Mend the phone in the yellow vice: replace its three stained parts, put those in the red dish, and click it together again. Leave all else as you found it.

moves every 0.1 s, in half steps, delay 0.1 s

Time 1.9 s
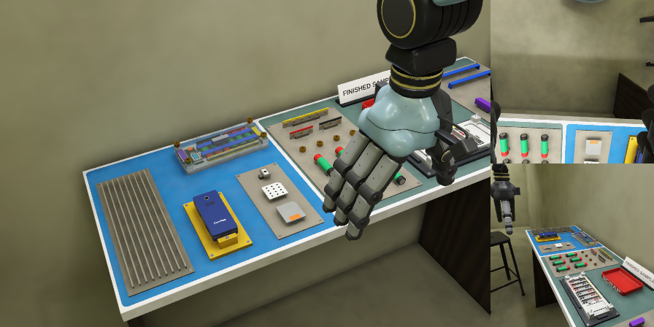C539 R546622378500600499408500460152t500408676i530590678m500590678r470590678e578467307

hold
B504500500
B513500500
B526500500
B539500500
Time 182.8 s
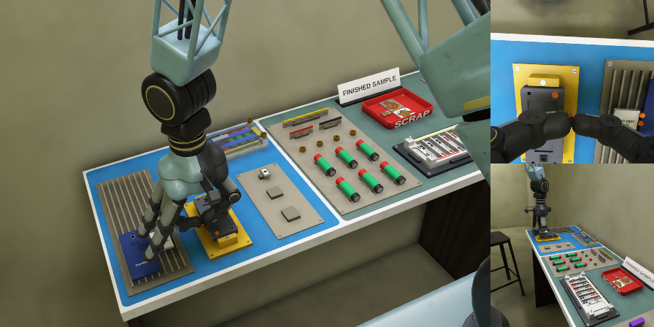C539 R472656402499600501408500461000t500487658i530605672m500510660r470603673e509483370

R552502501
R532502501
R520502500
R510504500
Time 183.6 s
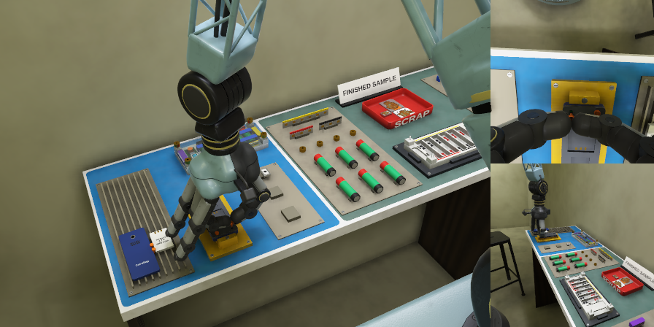C539 R482657403500600500408500461000t500487658i530605672m500510660r470603673e515481372

R500502500500498497500
R500504500
R498504499
R500504497
R501504498
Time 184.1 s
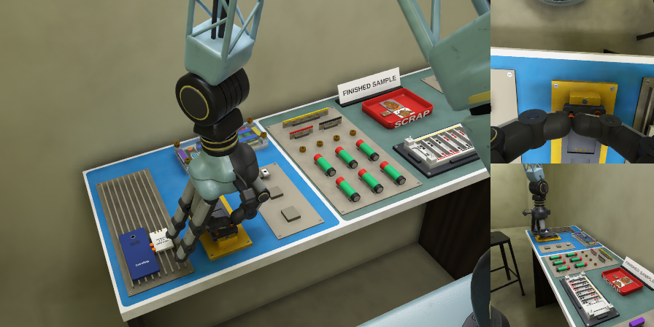C539 R482658403501600500408501460000t500487658i530605672m500510660r470603673e514481372

R500504500
R500504500
hold
R500502500
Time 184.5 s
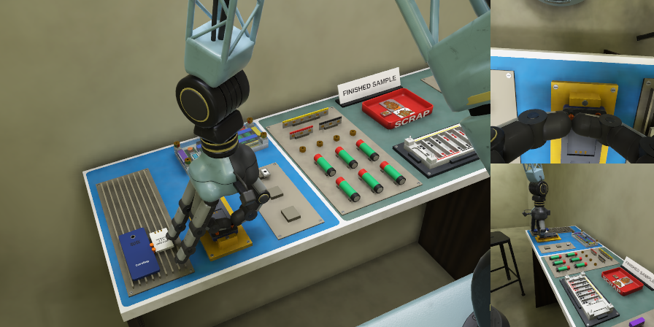C539 R482659402501600500408501460000t500487658i530605672m500510660r470603673e514482372

hold
hold
R500504500
R500506500
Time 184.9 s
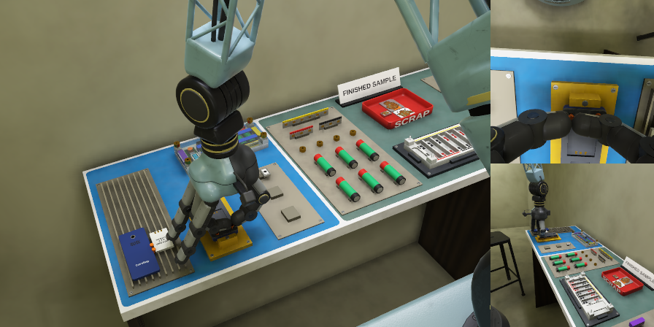C539 R482659402501600500408501460000t500487658i530605672m500510660r470603673e514482372

R500506500
R500506500
hold
hold
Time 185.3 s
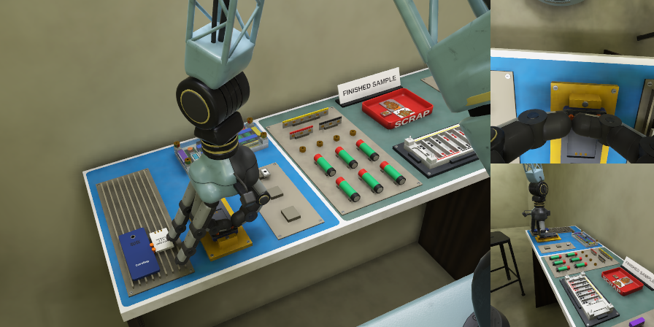C539 R482659402501600500408501460000t500487658i530605672m500510660r470603673e513482373

hold
R500506500t500511494m500482489
Rt500513492m500479486
R500510500i500503498m500478485
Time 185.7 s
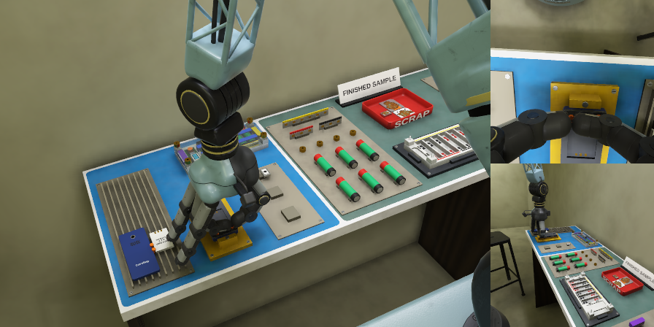C539 R482660402501600500408501460000t500487658i530605672m500510660r470603673e513483373

R500512500
hold
hold
R500502500
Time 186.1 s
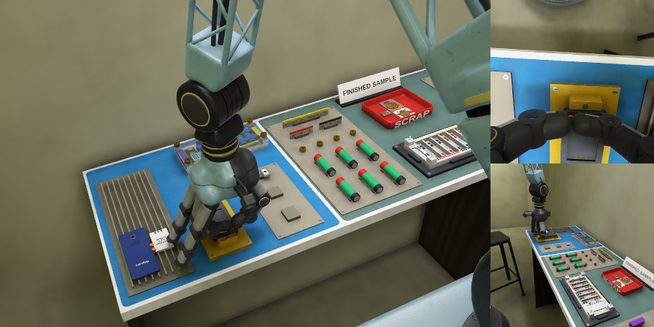C539 R482661403501600500408501460000t500487658i530606672m500509660r470603673e513483373

R500500500
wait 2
Rt500507496i500501499m500489494r500502499
R500500500t500500499i500501500m500499500r500501500
Rt500499500i500501500m500501500
hold
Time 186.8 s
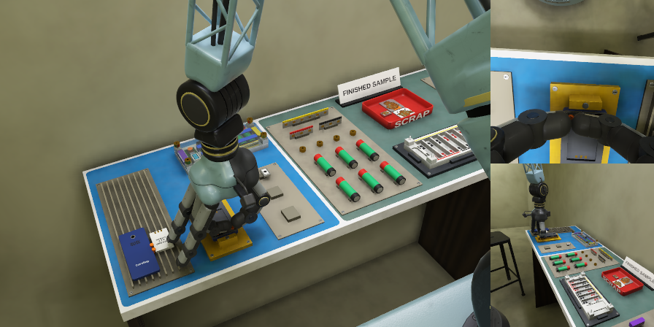C539 R482660403501600500408501460000t500487659i530604673m500509660r470604673e513483373

Rt500498500m500502500r500499501
Rt500497500i500505497m500504500r500506497
R500498500t500494500i500512491m500507500r500513491
Rt500496500i500509494r500514490
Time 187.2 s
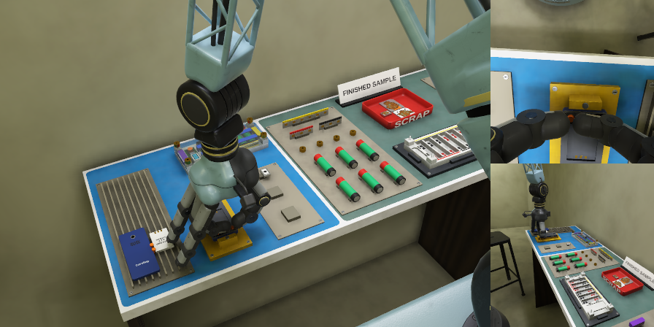C539 R482660403501600500408501460003t500485658i530606672m500511660r470605672e513483373

Ri500513490m500503500r500508494
Ri500510492m500501500r500505496
Rr500506495
Ri500504497r500507494
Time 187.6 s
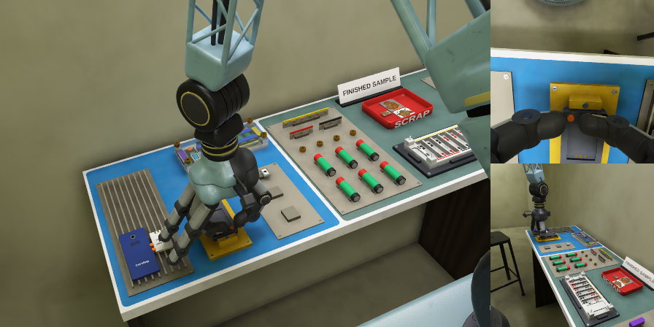C539 R482660403501600500408501460012t500481658i530621661m500516660r470617664e513483373

Rr500506495
hold
hold
R500492500
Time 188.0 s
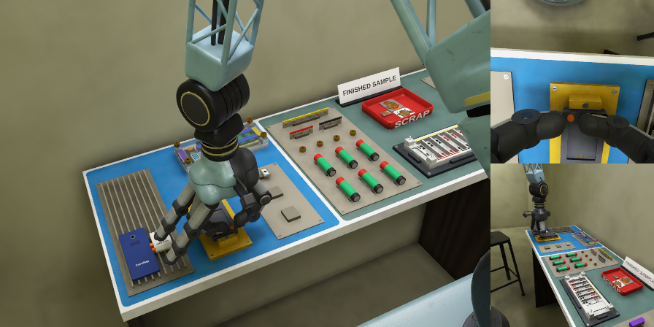C539 R482660403501600500408501460012t500481658i530623658m500516660r470624658e513483373

R498486499
R482482497
R459484494
R433490492
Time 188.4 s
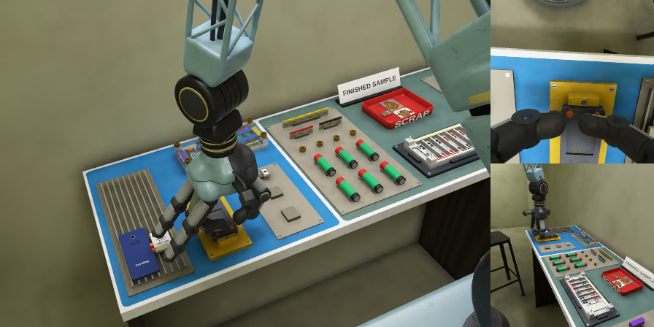C539 R481658402501600500408501460012t500481658i530623658m500516660r470624657e514482372

R417496490
R408500489
R407502491
R408502489
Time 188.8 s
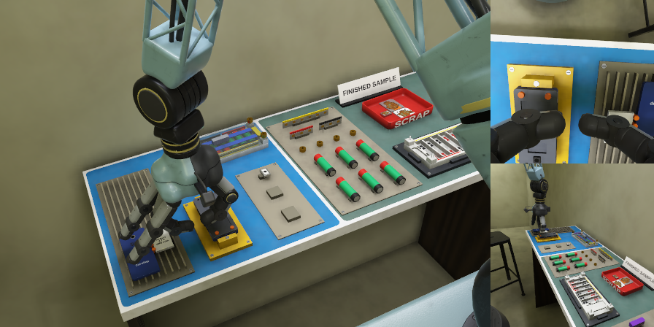C539 R465657400501600500408501460012t500481658i530623658m500516660r470625657e506483369

R413506490
R432512491
R456520495
R480522497
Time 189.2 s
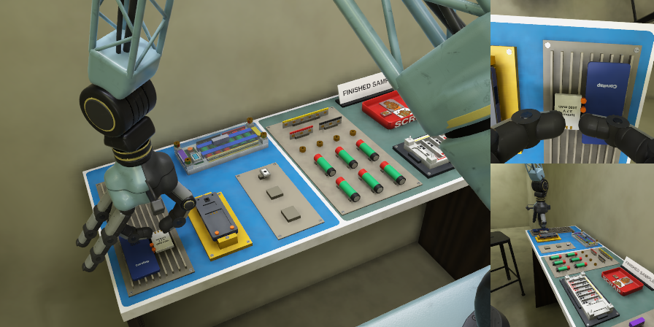C539 R448658398502600500408502460012t500481658i530623658m500517660r470625657e496488367

R493518500
R500512500
R502506501
hold
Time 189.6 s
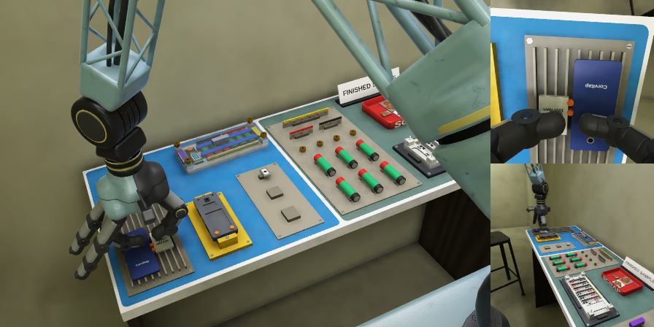C539 R445662398501600500408501460012t500481658i530623658m500517660r470625657e493492368

hold
hold
R502504501499500502500
R502510501
R503512502500500503500
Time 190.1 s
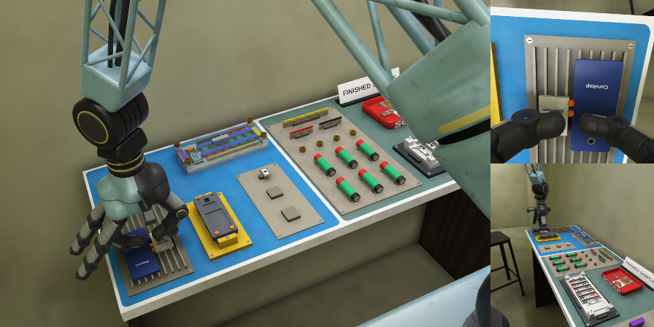C539 R445662398501600500408501460012t500481658i530623658m500517660r470625657e493492369

R502510501
R501506498
hold
hold
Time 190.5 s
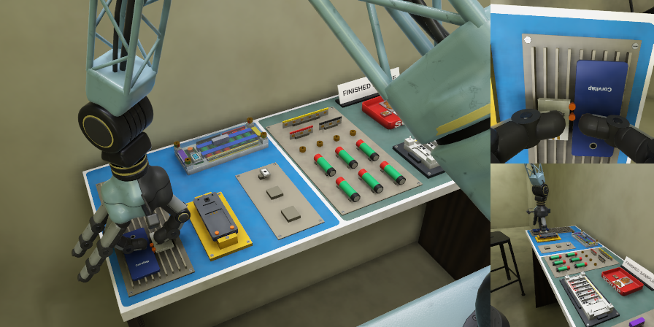C539 R445665398500600500408500460012t500481658i530623658m500517660r470625657e493493370

Rt500502500m500498500
R502500501t500506500m500495500
R502502501m500495500
R500502500t500505500m500495500
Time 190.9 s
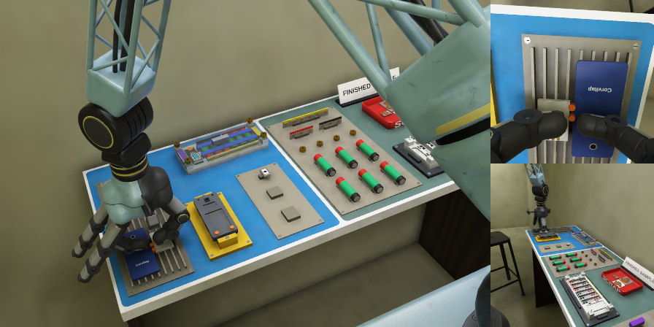C539 R445665398500600500408500460005t500485658i530623658m500513660r470625657e492493370

Rt500504500m500495500
Rt500504500m500495500
Rt500500499m500499499
Rt500502497i500500499m500495496r500499501
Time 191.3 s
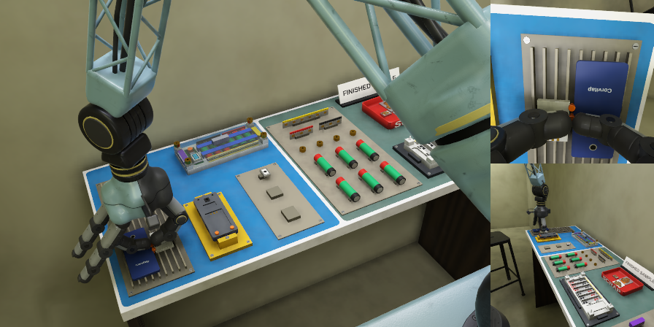C539 R445665398500600500408500460000t500487659i530623658m500510661r470625657e492493370

Rt500505496i500496503m500491494r500495504
Rt500507495i500493506m500489493r500492507
Ri500493505r500493506
Ri500494504r500492506
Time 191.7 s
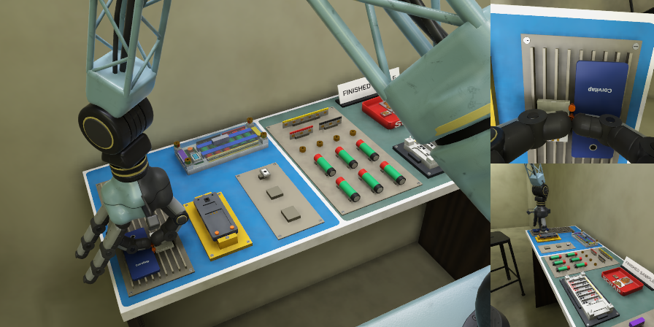C539 R445665398500600500408500460000t500487658i530615665m500510660r470619662e492493370

Ri500495503m500488494r500491506
R500498500i500492505r500493505
R500492500i500492505r500492505
R500486500i500492505r500492505
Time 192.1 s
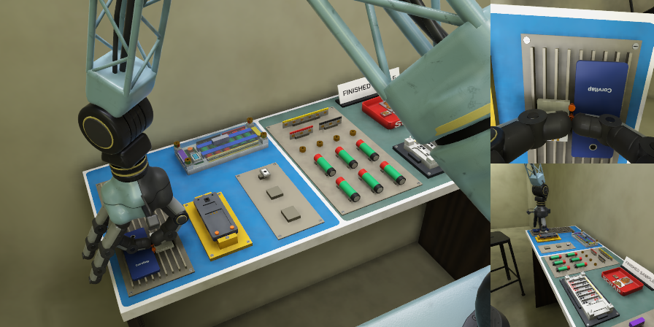C539 R445665398500600500408500460000t500487658i530607670m500510660r470610669e492493370

R502476501
R503470502i500497502r500495502
R512468514500498500500
R524472528500494500500i500499500r500497502
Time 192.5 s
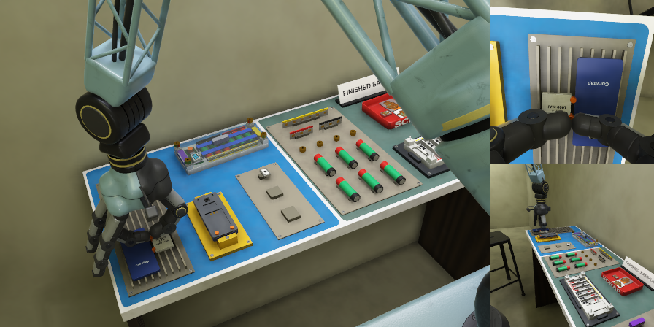C539 R446660399500600500409500460000t500487658i530601674m500509660r470601674e495490368

R540482550498488499500i500500499r500495502e539492522
R554492568498486499500e546502535
R562500577500484500500i500497501r500498501e554508545
R564502575500484500500i500495502r500498501
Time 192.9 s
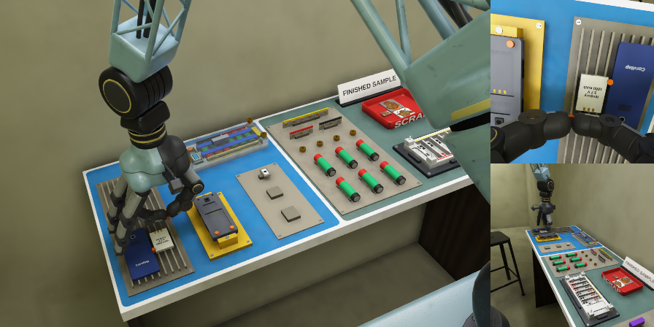C539 R454657410500600500412500452000t500487658i530600674m500509660r470596676e503488372

R550500560500484500500
R535500544500486500500
R522502527501486498500
R512504517503486500500
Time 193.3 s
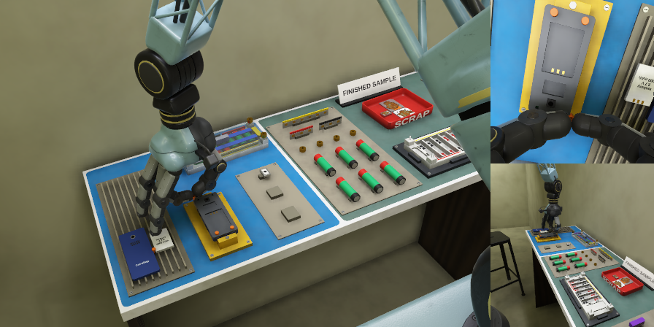C539 R464657422500600500418500442000t500487658i530596676m500509660r470594677e513490380

R507504508502490501500
R503504502500496500500
hold
hold
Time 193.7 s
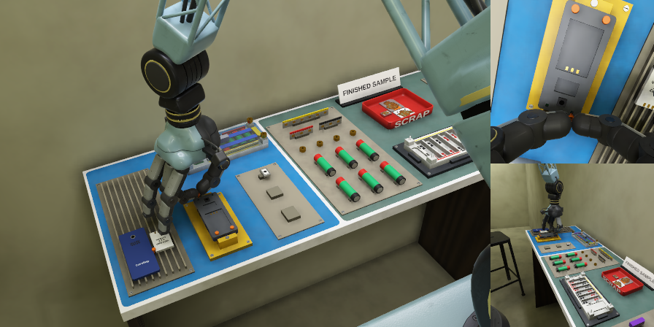C539 R466658423500600500422500438000t500487658i530596676m500509660r470594677e515491382

hold
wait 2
R497502500
hold
R500504500
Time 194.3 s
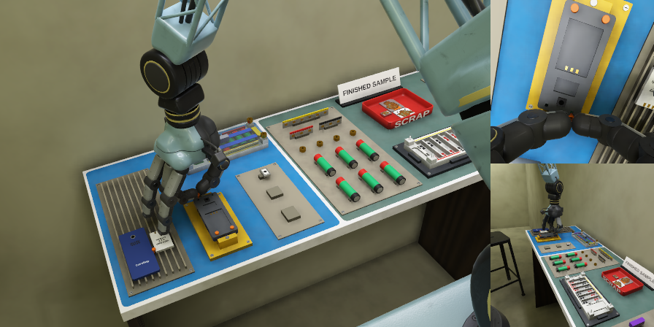C539 R465658423500600500422500438000t500487658i530596676m500509660r470594677e514491382

hold
R500504500
R500504500
R500504500
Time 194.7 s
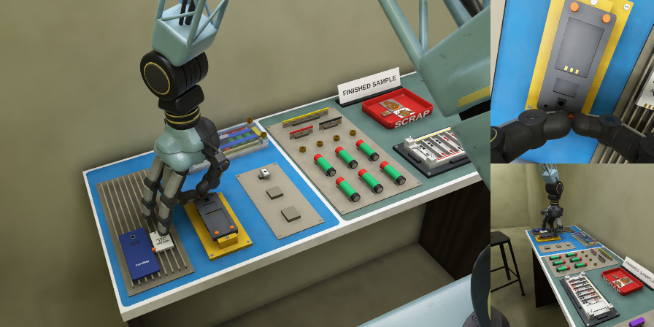C539 R465658423500600500422500438000t500487658i530596676m500509660r470594677e514492383

hold
hold
hold
R500502500
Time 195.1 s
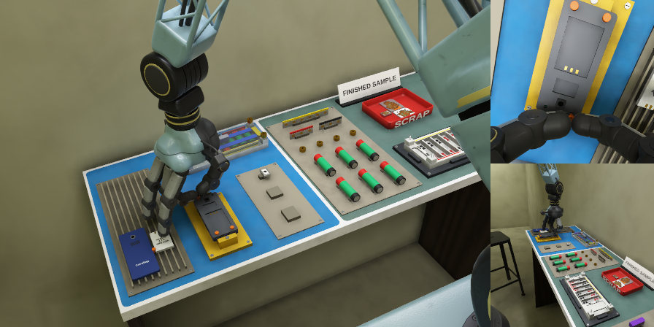C539 R465659423500600500422500438000t500487658i530596676m500509660r470594677e514492383

R500506500
hold
R500506500
hold
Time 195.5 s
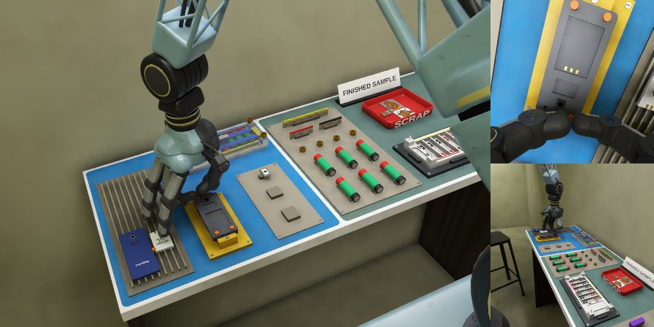C539 R465659423500600500422500438000t500487658i530596676m500509660r470594677e513492383

hold
R500506500t500509495m500486492r500501499
R500508500t500513492i500501500m500480487r500502499
R500510500i500500501m500479486r500501499
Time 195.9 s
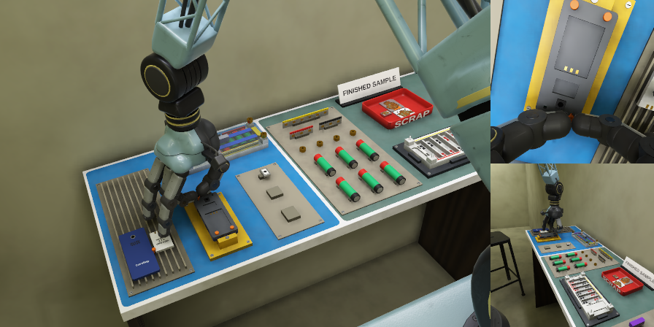C539 R465659423500600500422500438000t500487658i530596676m500509660r470595676e513492383

R501512498t500514492i500499500
R501512498t500514491r500499500
hold
R498506499
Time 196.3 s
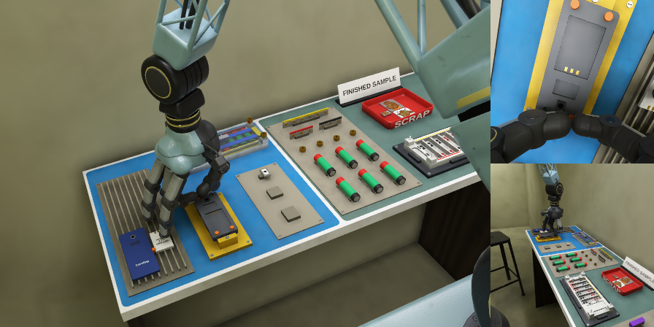C539 R465660423500600500422500438000t500487658i530594676m500509660r470595676e513493383

R500502500
R500500500
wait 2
R500506500t500516489m500475482
R500512500t500517489
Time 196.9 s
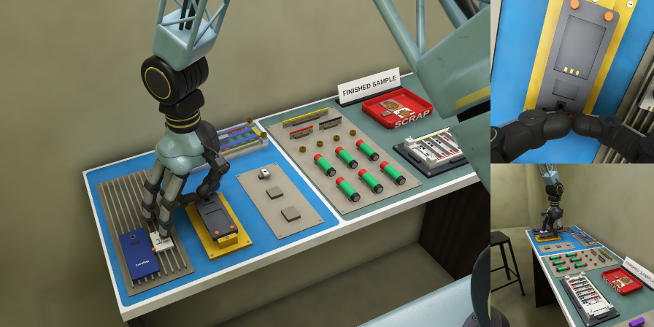C539 R465660423500600500422500438000t500487658i530595676m500509660r470594676e513493383

Rm500474482
Rm500474481
R500504500t500517489i500500501
R500498500
hold
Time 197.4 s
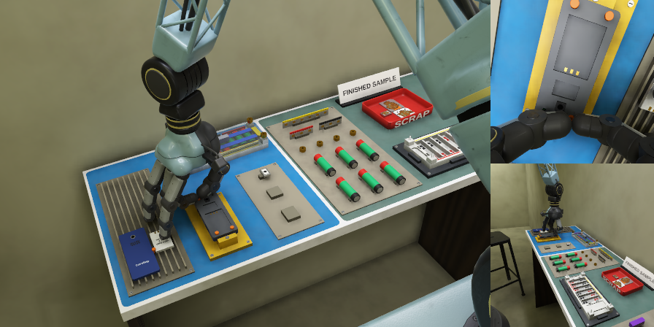C539 R465661423500600500422500438000t500487658i530595676m500510660r470594676e513493383

hold
Rt500513491m500479486
R500498500t500505497m500492496
Rt500499500m500500501
Rm500501500
Rt500499500
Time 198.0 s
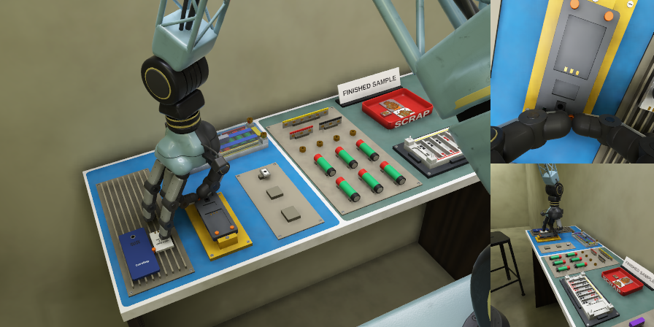C539 R465660423500600500422500438000t500487659i530595677m500509661r470594676e513493383

Rt500498500m500502500
Rt500496500i500515492m500505500r500514493
Rt500495500i500521488m500506500r500520489
Ri500520487
